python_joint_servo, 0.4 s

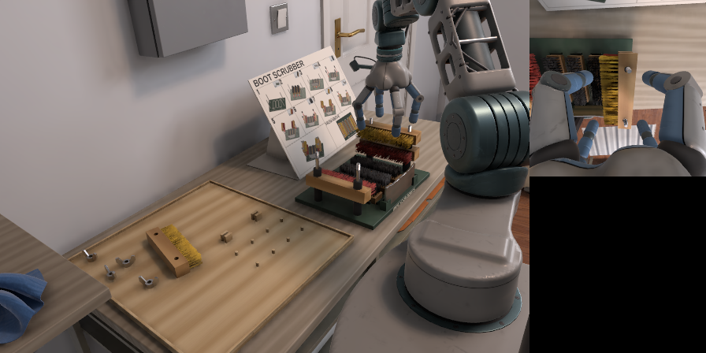R joints 82 -36 36 78 4 65 88, 393 -507 153, -1 -2 -100, -74 -67 3, 113, tips 0 -66 157, 66 0 157, 0 66 158, -66 0 157. Torso joints 579. Base. Camera -45 499 584, 58 -67 -47, -78 -62 -8
arm.servo_j([1.436, -0.629, 0.635, 1.362, 0.065, 1.137, 1.538])
arm.gripper.move(0.113)
arm.move_thumb(0.000, -0.066, 0.157)
arm.move_index(0.066, 0.000, 0.157)
arm.move_middle(0.000, 0.066, 0.158)
arm.move_ring(-0.066, 0.000, 0.157)
torso.move(0.579)
base.move(0.000, 0.000, 0.000)

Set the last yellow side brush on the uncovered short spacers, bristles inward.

arm.servo_j([1.425, -0.743, 0.492, 1.421, 0.062, 1.228, 1.529])
torso.move(0.578)
